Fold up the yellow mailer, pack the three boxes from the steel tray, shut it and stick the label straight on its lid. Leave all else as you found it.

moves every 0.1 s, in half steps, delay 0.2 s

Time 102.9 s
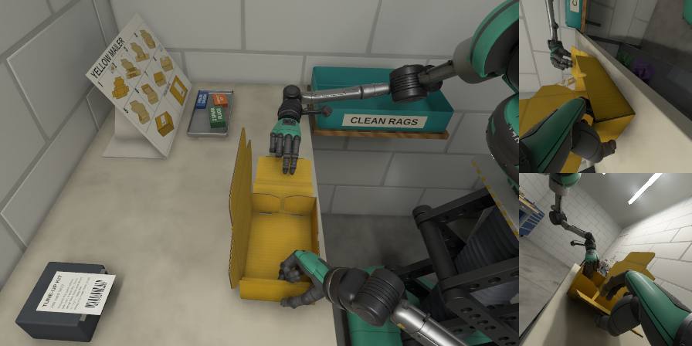C544 R523651407490574434491433426030t515524625i523569625m506570625r490540566l479539560e608622463 L516659328433574495499492400028t515475624i524432625m506432625r490461566l478461558e612623257

L498458500
L500426502501494496500
L505424507508478490500r501500496
L513450516513462483500r501500494
L516474519517452480500
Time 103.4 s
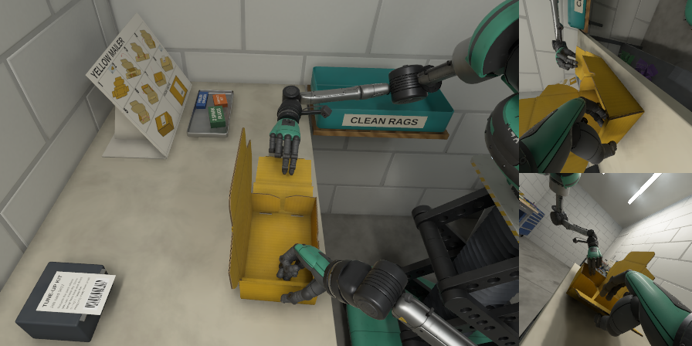C544 R523652407490574434491433426030t515524625i523569625m506570625r490540566l479539560e608622463 L516650329435576493501492400034t515478624i524429625m506429625r489460572l479461559e610621256

L516486519517450480500
L516492517517450480500
L514492518515450481500
L516494519515450481500
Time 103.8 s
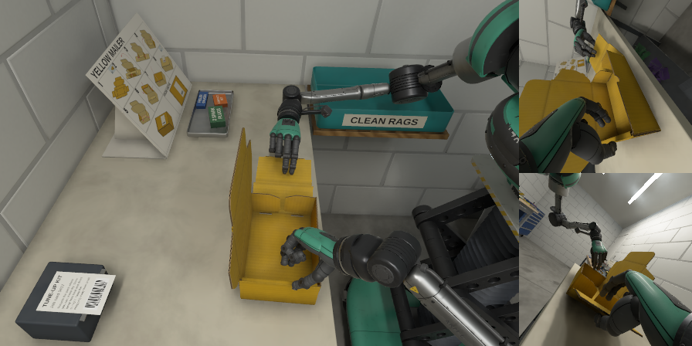C544 R523652407490574434491433426030t515524625i523569625m506570625r490540566l479539560e608622463 L520646332449585484532501405034t515478624i524429625m506429625r490460567l479461559e610628263

L516496519517452480500
L516496517517452480500e499532557
L515496515517452480500
L515496515517450480500
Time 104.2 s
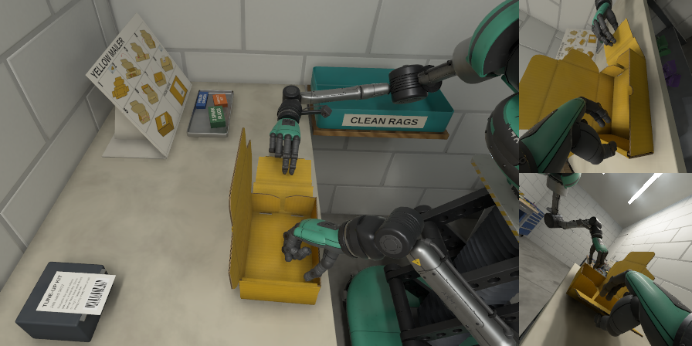C544 R523651407490574434491433426030t515524625i523569625m506570625r490540566l479539560e608622463 L524645335468592480562505422034t515478624i524429625m506429625r490460566l479461559e609634274

L515496515517450480500
L513496516514452479500
L515498515514452479500
L515500515515452481500
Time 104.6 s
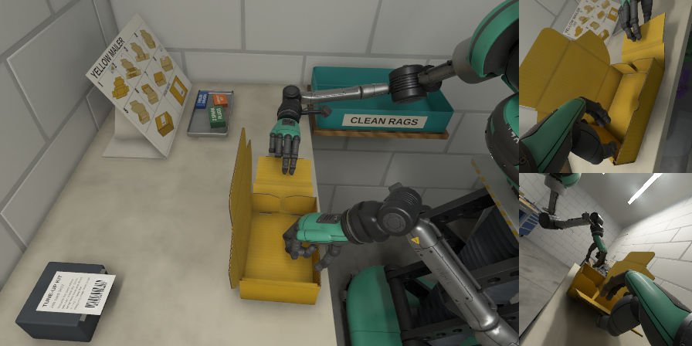C544 R523652407490574434491433426030t515524625i523569625m506570625r490540566l479539560e608622463 L527644338487598484585503448034t515478624i524429625m506429625r490460566l479461559e609638285

L515510515515452481500
L515528513515454481500e509510535
L514548509513462485500e520508519
L509562504507478493500e529508501
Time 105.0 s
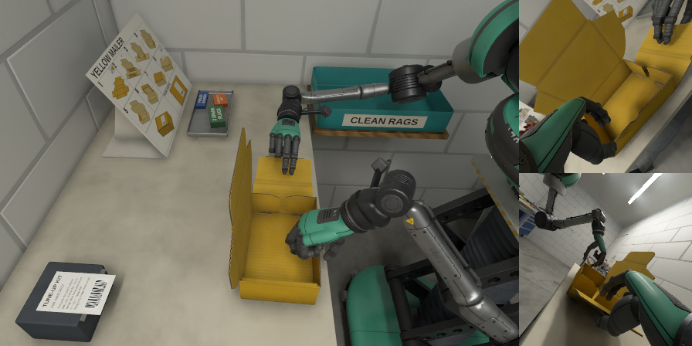C544 R523652407490574434491433426030t515524625i523569625m506570625r490540566l479539560e608622463 L531647342507600495598493482034t515478624i524429625m506429625r490460566l479461559e609641294

L504560501
L502536500
L500512500500500500500
hold
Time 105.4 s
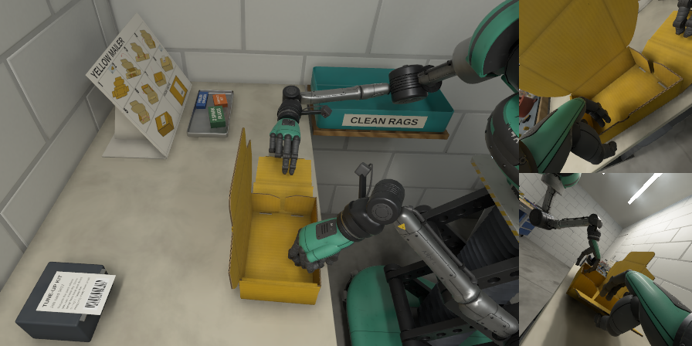C544 R523652407490574434491433426030t515524625i523569625m506570625r490540566l479539560e608623463 L533657343511599499599489492034t515478624i524429625m506429625r490460566l479461559e614642294

hold
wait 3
L502498500
hold
hold
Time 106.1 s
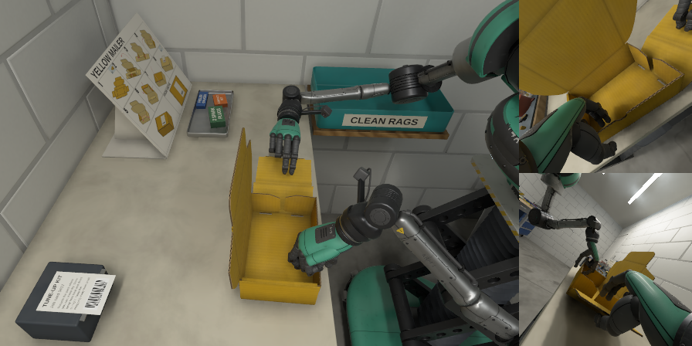C544 R523652407490574434491433426030t515524625i523569625m506570625r490540566l479539560e608623463 L533657343511599499599489492034t515478624i524429625m506429625r490460566l479461559e614642294

hold
L501488496500500502500t500495500i500503500m500504500
L501480494i500504500
L501484496500498502500t500495500m500505500
L502494498t500496500i500504500m500505500
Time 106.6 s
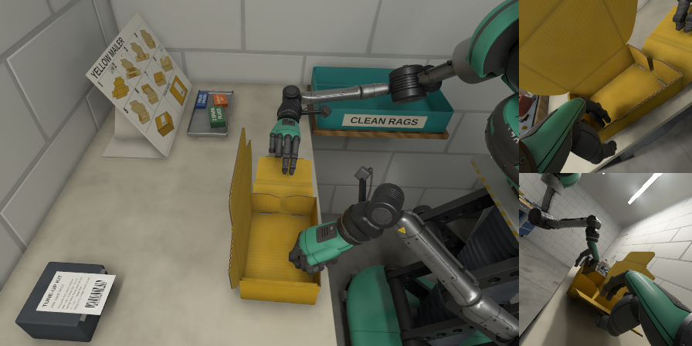C544 R523652407490574434491433426030t515524625i523569625m506570625r490540566l479539560e608623463 L533655342510600499599490492028t515474624i524431625m506432625r490460566l479461559e614642294

Lt500496500i500504500
Lt500496500i500504500m500505500
Lt500496500i500504500m500505500
Lt500496500i500504500m500505500
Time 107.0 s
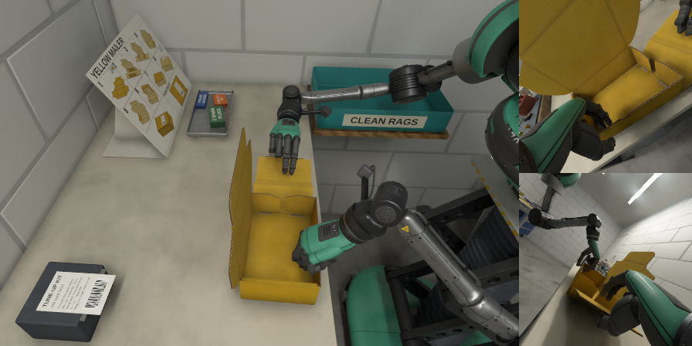C544 R523652407490574434491433426030t515524625i523569625m506570625r490540566l479539560e608623463 L533655342509600499599491493017t515469624i524436625m506438625r490460566l479461559e614642294

Lt500496500i500504500m500505500
Lt500496500i500504500m500505500
Lt500496500i500504500m500505500
Lt500496500i500504500m500505500
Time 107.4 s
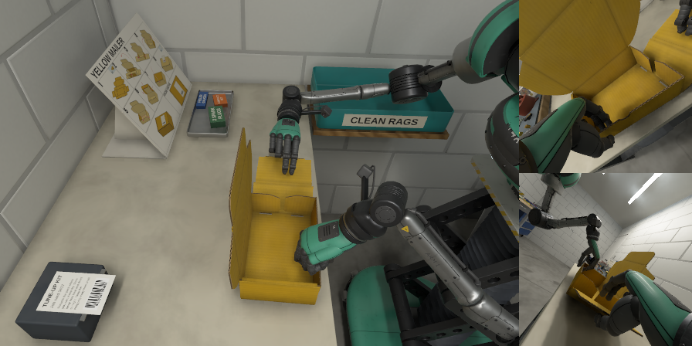C544 R523652407490574434491433426030t515524625i523569625m506570625r490540566l479539560e608623463 L533655342509600499599491493008t515465624i524440625m506443625r490460566l479461559e614642294

Lt500495500i500505500m500505500
L500498500t500495500i500505500m500501500
Lt500501500i500505500
Lt500493498i499502499m499505498
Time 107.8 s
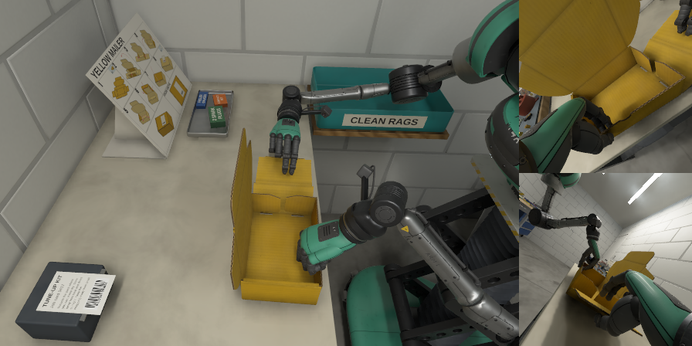C544 R523652407490574434491433426030t515524625i523569625m506570625r490540566l479539560e608622463 L533654342509600499599491493001t515462625i524446626m507446626r490460566l479461559e613642294

Lt502477490i498509495m499513493r500500497l500499498
L500500500t505462480i496516492m498519489l500500497
Lt507457474i496519490m498521487r500500497
Li495518491r500500497l501500498
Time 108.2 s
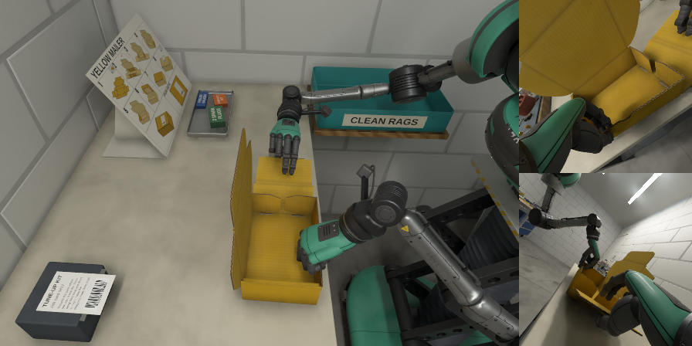C544 R523652407490574434491433426030t515524625i523569625m506570625r490540566l479539560e608623463 L533654342509600499599491493000t515460624i524448624m507448625r490460564l479461558e613642294

L500502500r500500497l501499498
L500508500t507459475m498521487r500500497l501499498
L502512500r500500497l500500498
L502516500l500500498
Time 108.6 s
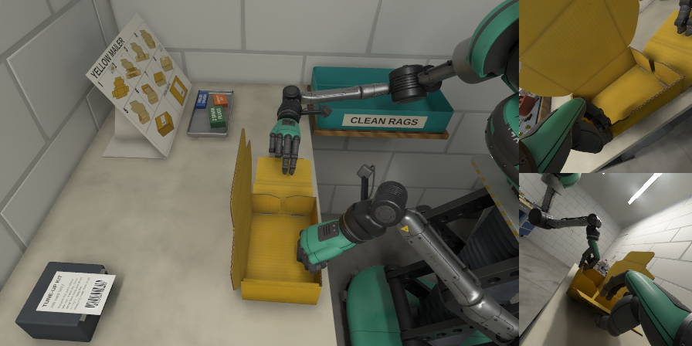C544 R523652407490574434491433426030t515524625i523569625m506570625r490540566l479539560e608622463 L533655342509600499599491493000t515460624i523448625m506448625r490460561l479460555e614642294

L502518500r500500497l500500498
L502518500
L502520500r500499498l500499498
hold
hold
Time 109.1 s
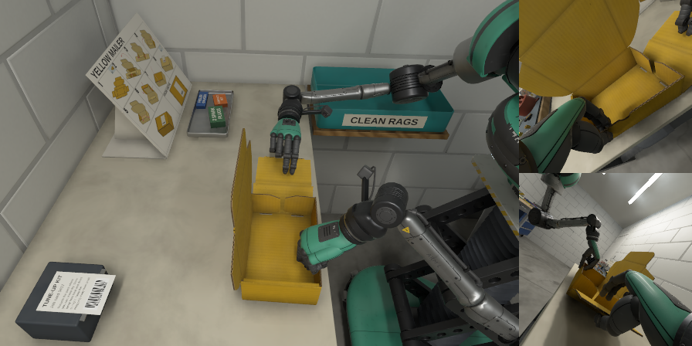C544 R523651407490574434491433426030t515524625i523569625m506570625r490540566l479539560e608622463 L533655342508600499599492493000t515460624i523448624m506448625r491460557l479460552e614642294

R499484496509506496500 Li496518490r499499499l500499499
R502470491519510494500
R505464483521514494500
R503468471517512495500 Lr500498499
R490462451520502496500
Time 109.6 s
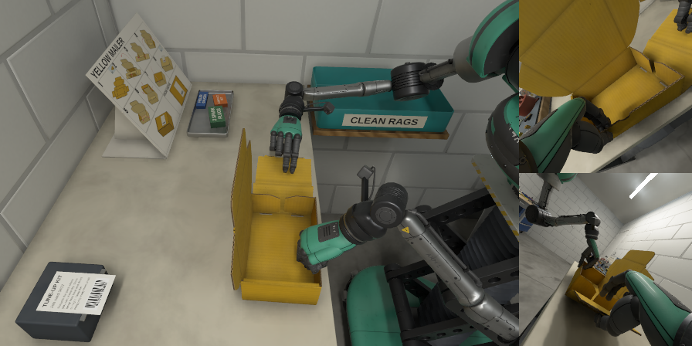C544 R524648406489580441486440422030t515524625i523569625m506570625r490540566l479539560e611620467 L533655342508600499599492493000t514460624i522448624m506448625r490459556l478458551e614642294

R481454432522490496500
R477454423518486497500
R480462420512488498500
R485472423500492500500t500501500
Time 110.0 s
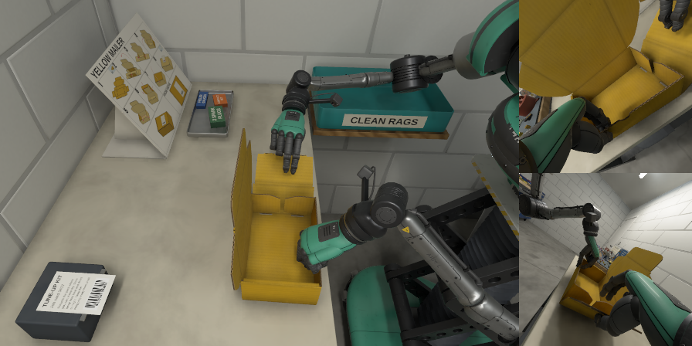C544 R522640396491587452485451414031t515524625i523569625m506570625r490540566l479539560e603617466 L533655342508600499599492493000t514460624i522448624m506448625r490457556l478458551e614642294

R486480427490498502500
R490492439478500502500e492520471
R492498451470502504500
R496510458470500504500t500503499
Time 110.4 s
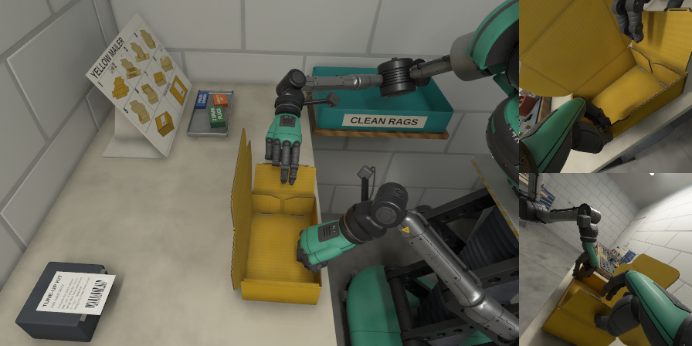C544 R520635381493587451489450414032t515523625i523569625m506570625r490540566l479539560e597618459 L533655342508600499599492493000t514460624i522448624m506448625r490457556l478458551e614642294

R496518458476500503500t500504499
R496530460t500505499
R497538464500500500500t500505499
R496550470510500500500
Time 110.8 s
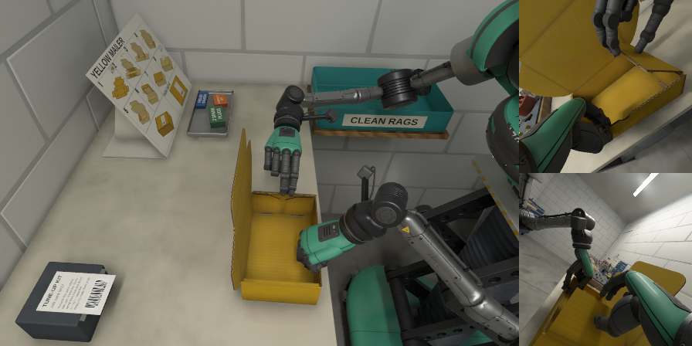C544 R519636372492576436490435424031t515523624i523569625m506570625r490540566l479539560e598624453 L533655342508600499599492493000t514460624i522448624m506448625r490457556l478458551e614642294

R497554476514500499500
R497540486512500498500
R497518494t501498501
Rt501497501
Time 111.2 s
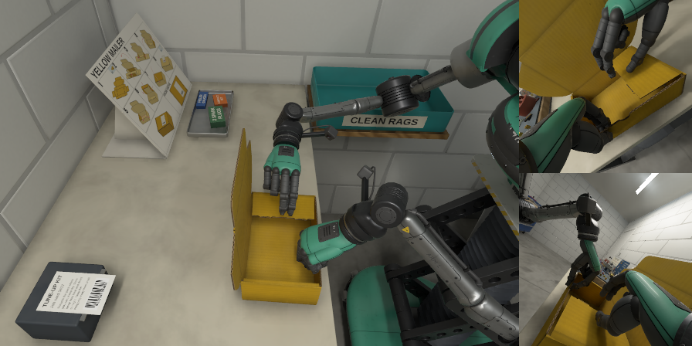C544 R519646367492580441490440420026t515528623i523569625m506570625r490540566l479539560e597625450 L533655342508600499599492493000t514460624i522448624m506448625r490457556l478458551e614642294

Rt500496501
Rt500495501
Rt500494501
hold
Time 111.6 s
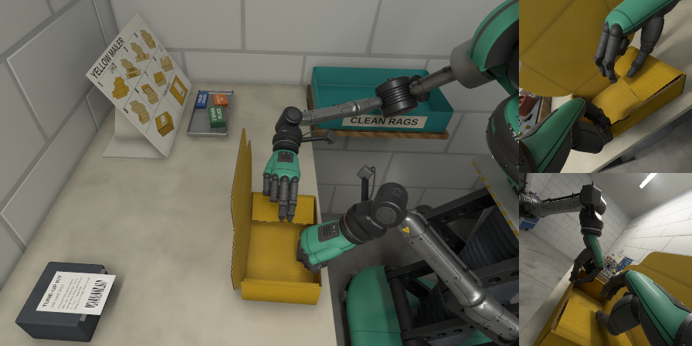C544 R519646367492581442490441420026t515528624i523569625m506570625r490540566l479539560e596625450 L533655342508600499599492493000t514460624i522448624m506448625r490457556l478458551e614642294

Rt500494501
hold
Rt500495501
R498492511496500501500
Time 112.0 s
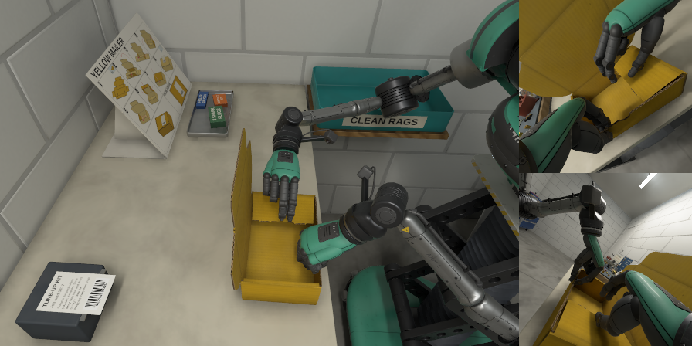C544 R519646367492581442490441420029t515525624i523569625m506570625r490540566l479539560e597625450 L533655342508600499599492493000t514460624i522448624m506448625r490457556l478458551e614642294

R501462545486500503500
R503440579478500502500
R505444599478500502500e531490545
R506462603482500501500
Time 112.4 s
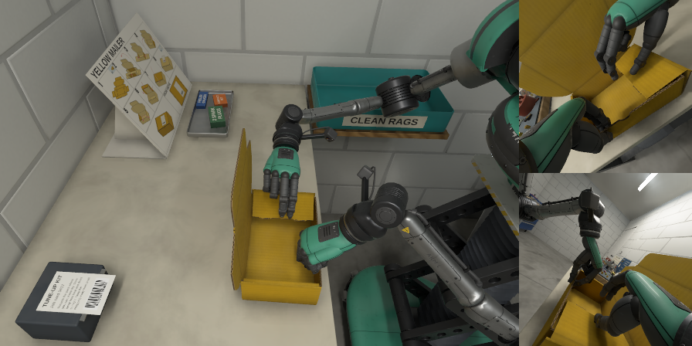C544 R519641372491578438490437423031t515523625i523569625m506570625r490540566l479539560e600625453 L533655342508600500599492492000t514460624i522448624m506448625r490457556l478458551e614642294

R504480605t500499500
R504490605
R504498605t500502499
R506506597t500503499
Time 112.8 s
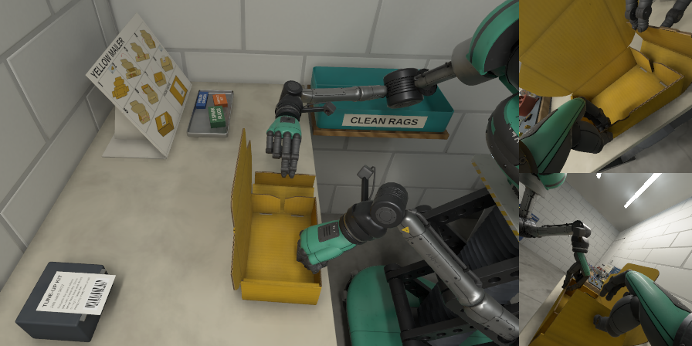C544 R520634392490571430491430430033t515521625i523569625m506570625r490540566l479539560e605622461 L533655342508600499599492493000t514460624i522448624m506448625r490457556l478458551e614642294

R507520570506500499500e513482524
R508536539510500498500
R505552513510500498500
R502562502
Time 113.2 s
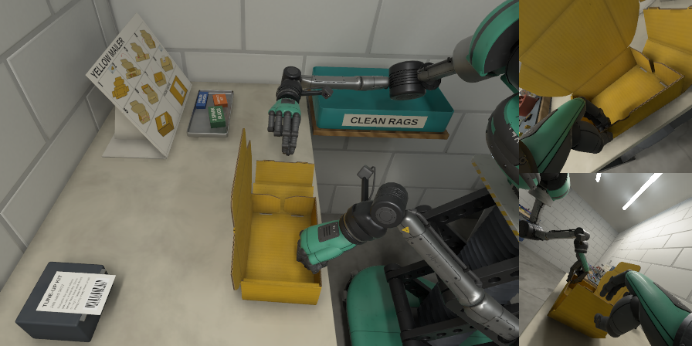C544 R522638409490573432490432428031t515524624i523569625m506570625r490540566l479539560e608619466 L533655342508600499599492493000t514460624i522448624m506448625r490457556l478458551e614642294

R498562490
R497550484
R498528488
hold
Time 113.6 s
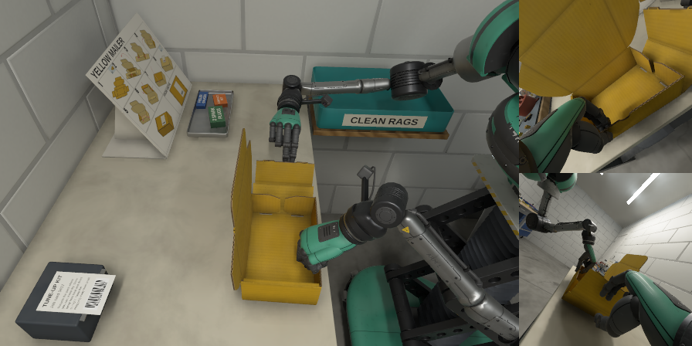C544 R523649409491574434490433426030t515524624i523569625m506570625r490540566l479539560e608622463 L533655342508600499599492493000t514460624i522448624m506448625r490457556l478458551e614642294

hold
hold
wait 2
R497498472
R494494446
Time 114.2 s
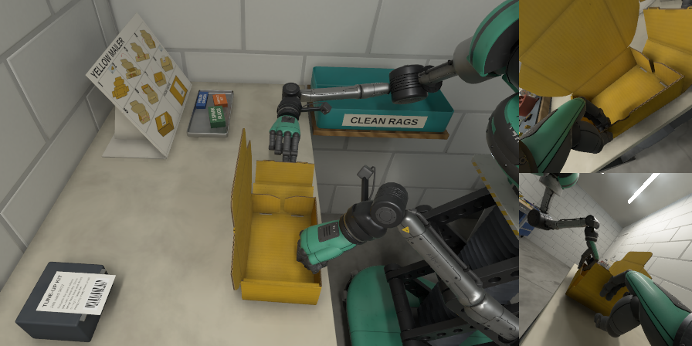C544 R523650408491575434490433426030t515524624i523569625m506570625r490540566l479539560e608622462 L533655342508600499599492493000t514460624i522448624m506448625r490457556l478458551e614642294

R494490436
R494486446e495504493
R494486448e493502495
R494490446i501500500
